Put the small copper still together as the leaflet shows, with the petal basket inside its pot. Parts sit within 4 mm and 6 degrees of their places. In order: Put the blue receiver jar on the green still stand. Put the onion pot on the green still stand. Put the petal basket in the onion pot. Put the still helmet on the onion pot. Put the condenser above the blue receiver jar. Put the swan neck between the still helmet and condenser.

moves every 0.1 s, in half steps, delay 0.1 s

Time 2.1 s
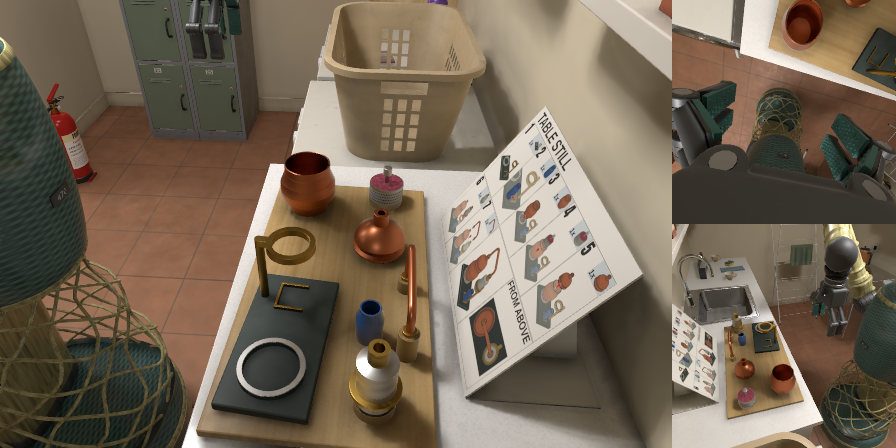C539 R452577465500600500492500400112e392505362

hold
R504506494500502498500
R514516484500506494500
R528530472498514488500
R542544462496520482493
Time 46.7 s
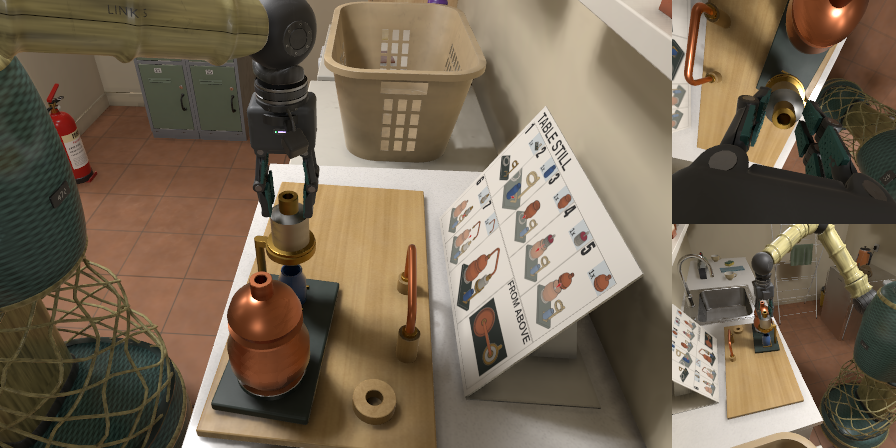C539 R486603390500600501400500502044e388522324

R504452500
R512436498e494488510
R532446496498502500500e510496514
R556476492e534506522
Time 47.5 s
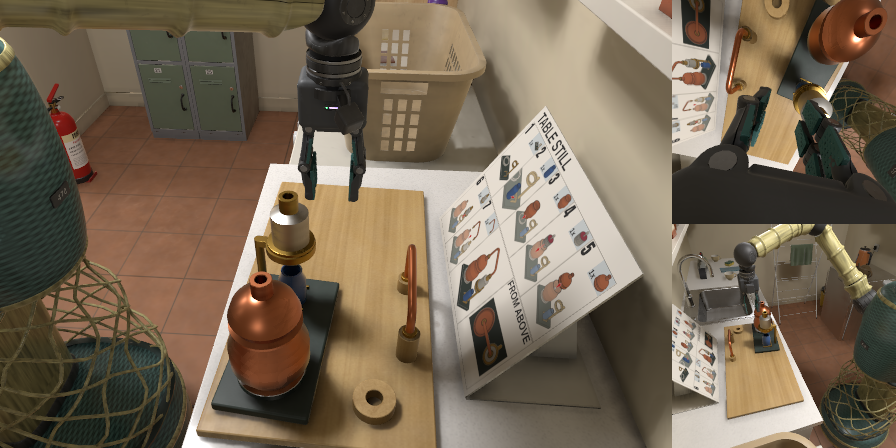C539 R501594388500600500400500505044e396523331

R578566492500504498500e564538522
R576570490498504498500e564540522
R572572488498504498500e560542522
R568568488500504498500e556542520
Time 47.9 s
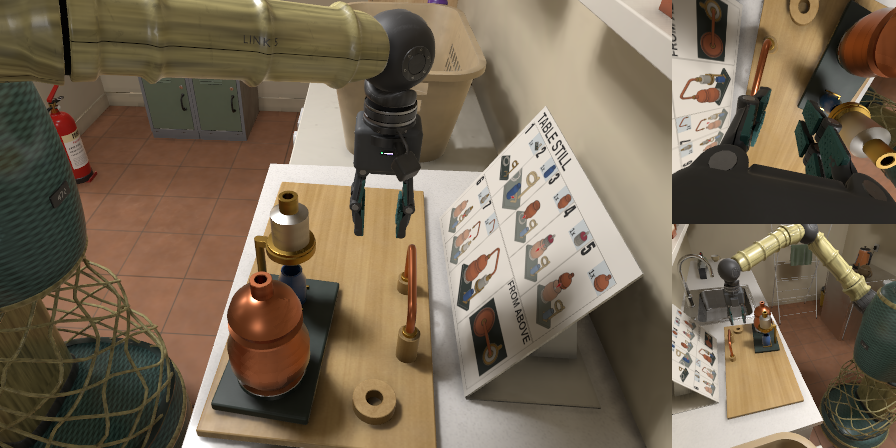C539 R520610385500600500400500508044e411531336

R556560490500504498500e546538516
R540546492e534530512
R522528496e518518506
hold
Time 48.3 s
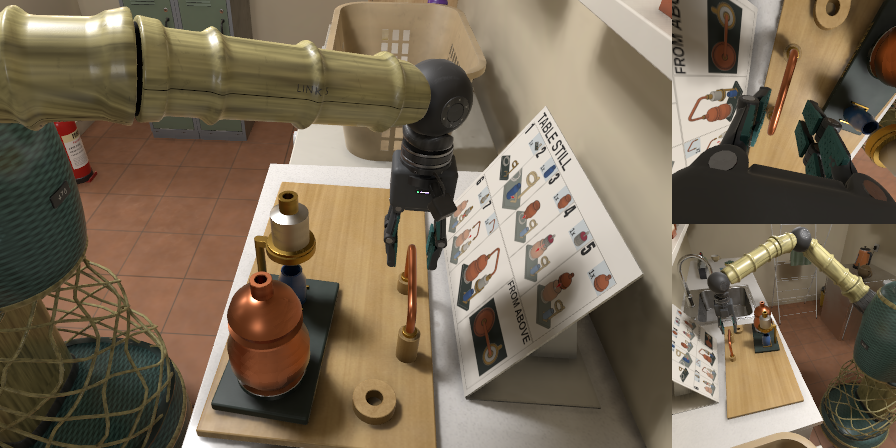C539 R531621383500600500401500510044e421539340

hold
hold
R500502500
hold
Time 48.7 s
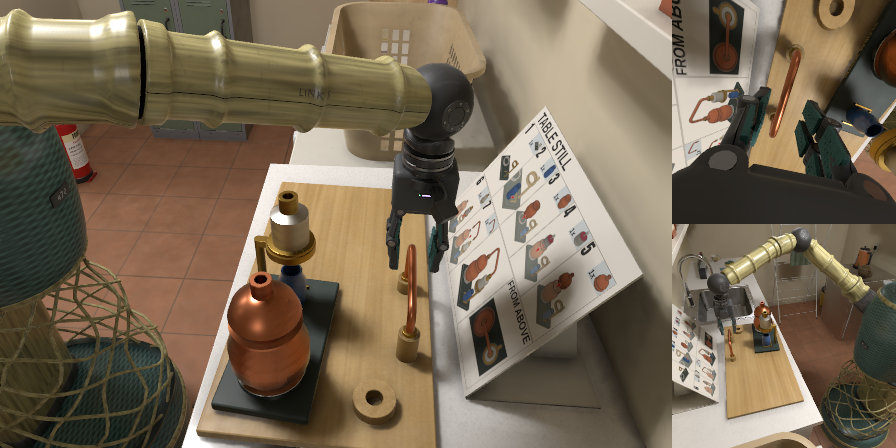C539 R531622383501600500401501510044e422540340

hold
R500500502
hold
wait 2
R500518500500502500494
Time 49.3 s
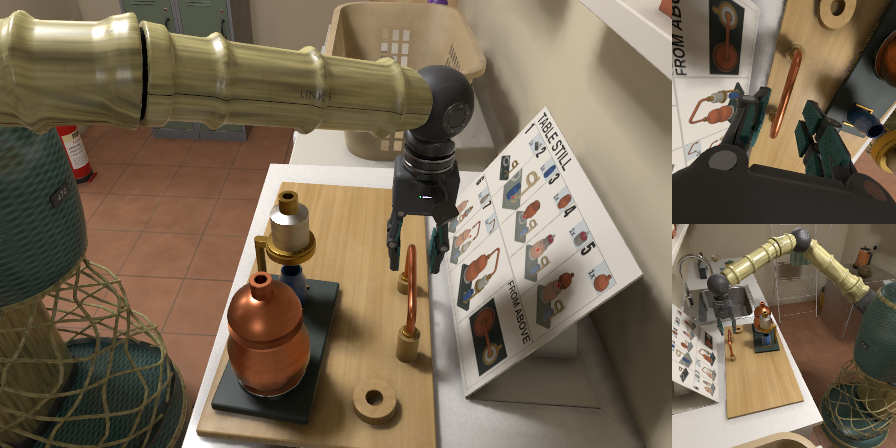C539 R532622383501600500401501510044e422540340

R500536500500502500488
R502546500
R500542500e510516494
R498530500e508516492
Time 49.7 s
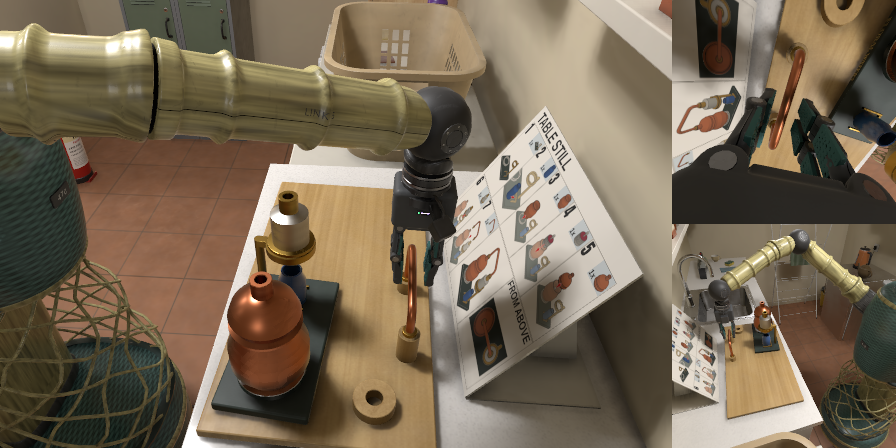C539 R532629383500600500401500511032e423541340

R500516500
R500506500
R500500502500500500497
R498498500500500500468
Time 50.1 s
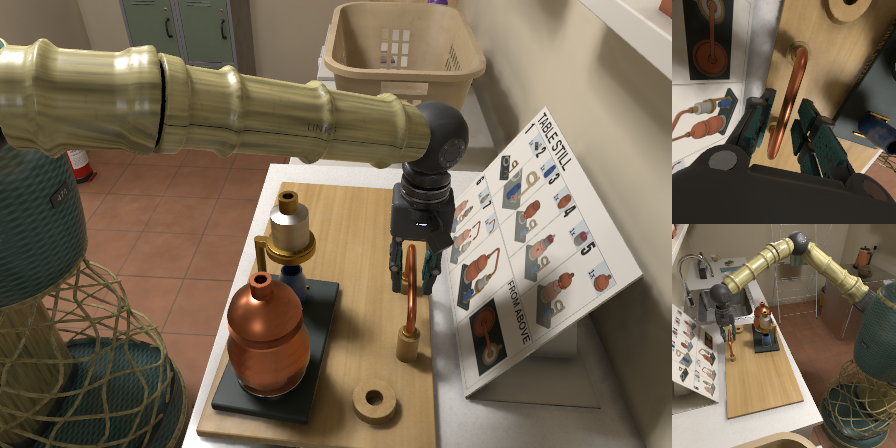C539 R532633383500600500401500511032e424544339

hold
R500500500
hold
R500496502
R500478502
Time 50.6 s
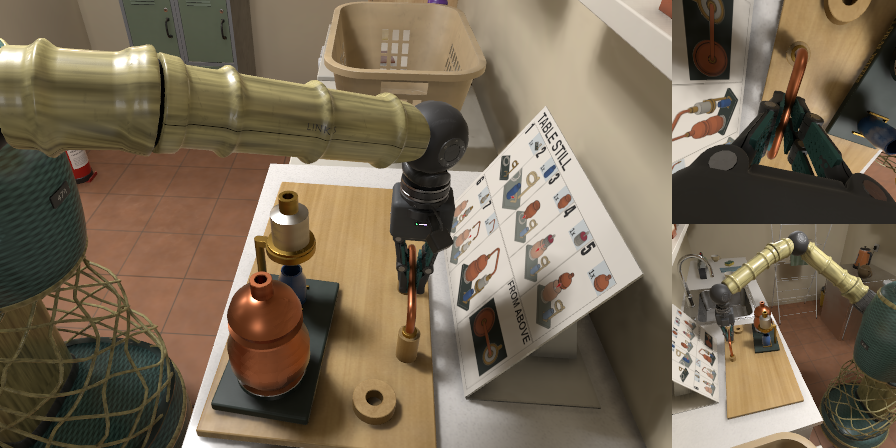C539 R532633382500600500401500511011e424544339

R500458500500498500500
R498450500500484500500
R496454500500470500500
R494462498500464500500e492500484
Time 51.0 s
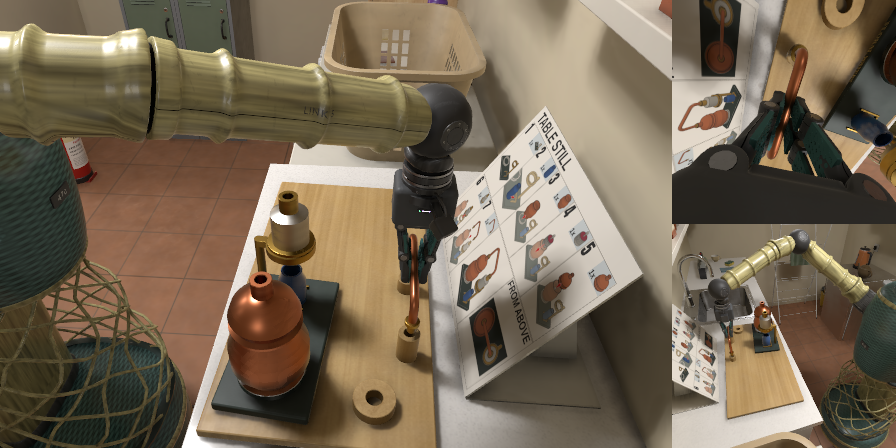C539 R532626382500600500400500507011e422541340

R494468498500462500500e494504482
R492470498500460502500e494504484
R490470498500462502500e492502486
R488470496500462500500
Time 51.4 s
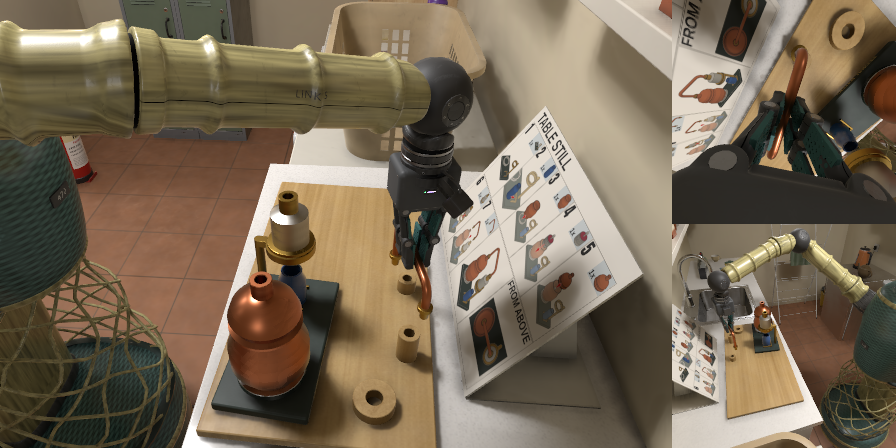C539 R531620382501600500402501482011e421541336

R486470494500462500500
R486470496500462500500
R486470498500462500500
R484472496500462500500e488504480
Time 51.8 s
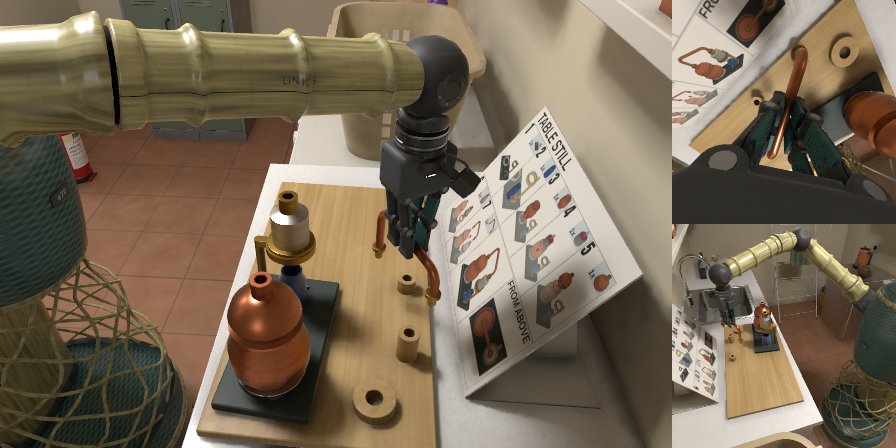C539 R528613381500600500412500452011e418541333

R482470494500462500500e488506478
R482472494500462502500e488502480
R482472496500462502500e488500482
R482474498500462500500
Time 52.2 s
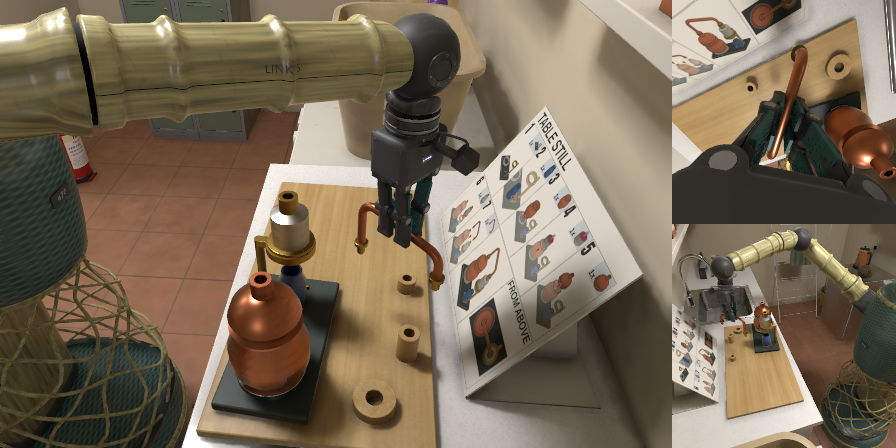C539 R524607379500600500430500429011e415541329

R480474498500462500500
R480474496500462500500
R480476496500462502500
R480474496500460502500e488506482
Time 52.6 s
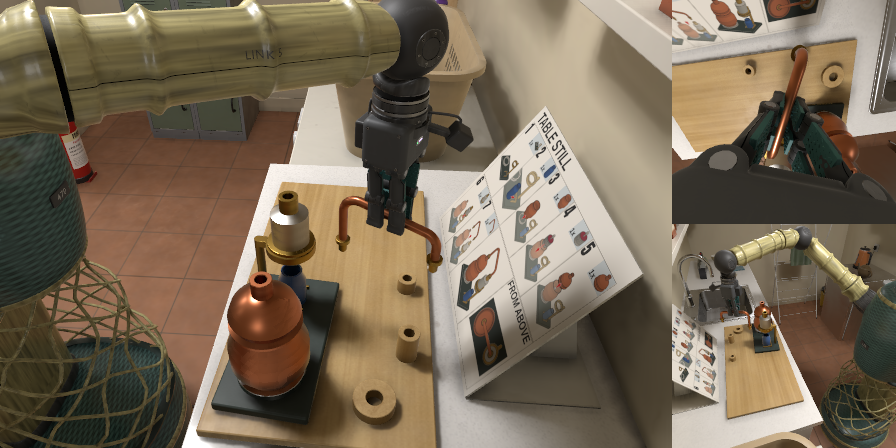C539 R520601379501600500453500412011e412541325

R480474498500460500500e488506480
R478476498500462500500e486504482
R478474498500462500500e486502484
R478474498500462500500
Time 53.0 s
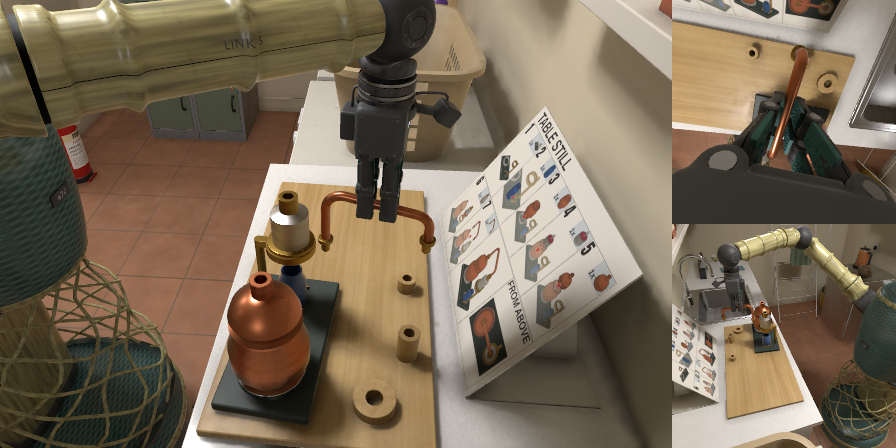C539 R516596378500600500480500402011e409541322

R478474498500462502500
R476476498500462502500
R476476500500462500500
R476478500500462500500e488506482
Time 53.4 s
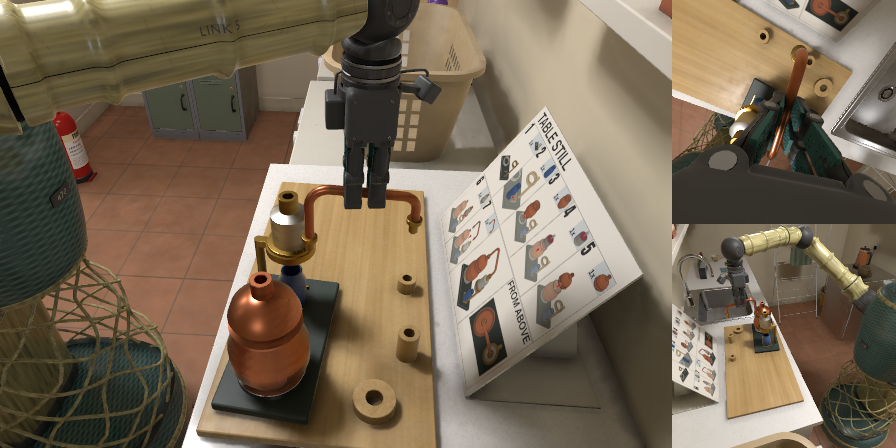C539 R511591377500600500509500400011e406541319

R476478498500462500500e490508482
R476480498500462502500e488506484
R474478500500462502500e488504486
R474478500500462500500
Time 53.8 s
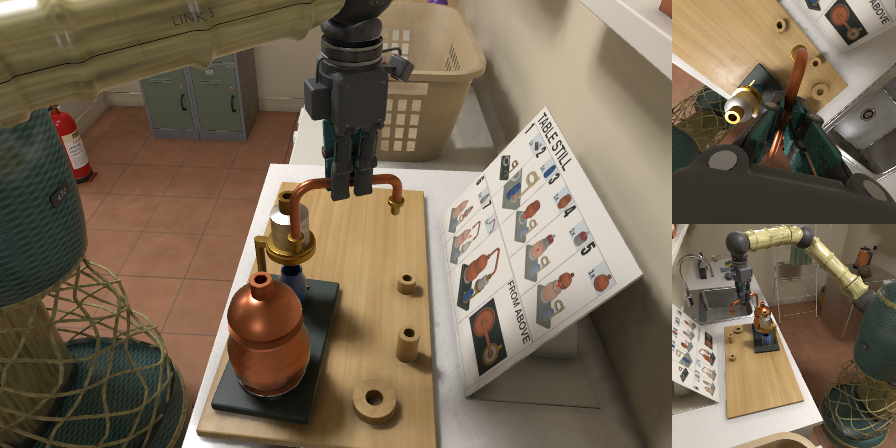C539 R506586376500600500537500407011e403542315

R472480500500462500500
R472482498500462502500
R472484498500462502500
R470486498500462500500e488512480
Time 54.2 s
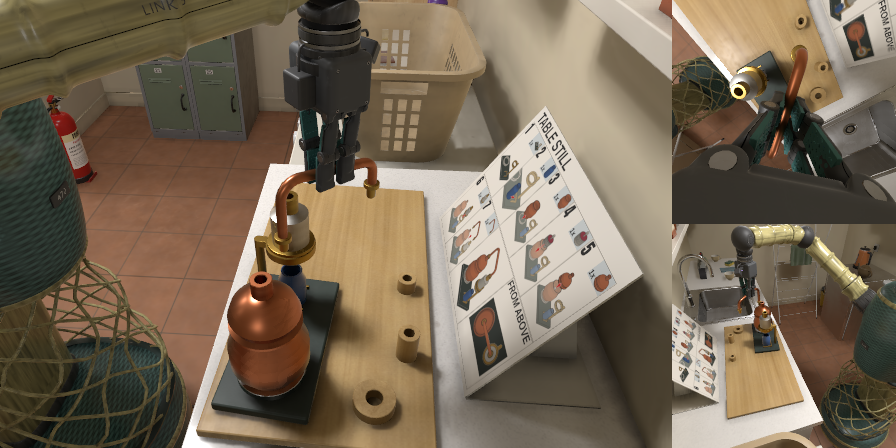C539 R500582376500600500562500421011e400543312

R468488498500462500500
R468492496502460500500
R468496498500460502500
R470498496500462502500
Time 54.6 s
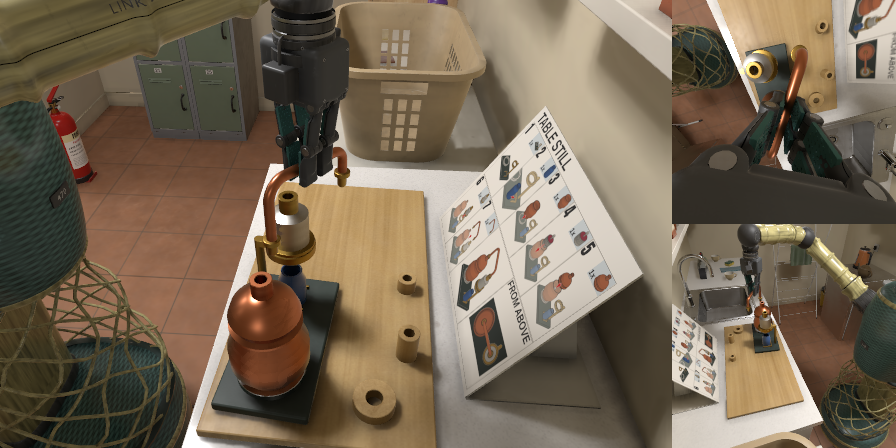C539 R493580375501600500582500442011e397545307

R470502496500462500500e486518476
R470508494500464500500e488522474
R472510494500466500500
R478510494500474502500
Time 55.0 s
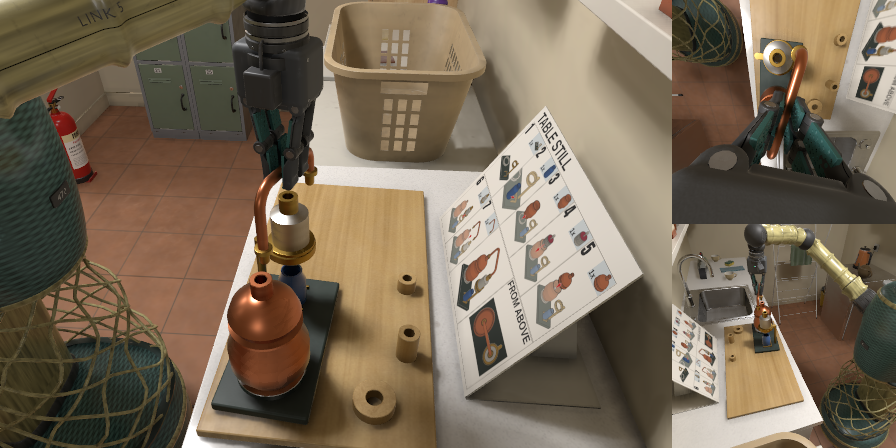C539 R487581374501600500595499468011e393548302

R482508498500482502500
R490504500500490500500
hold
hold
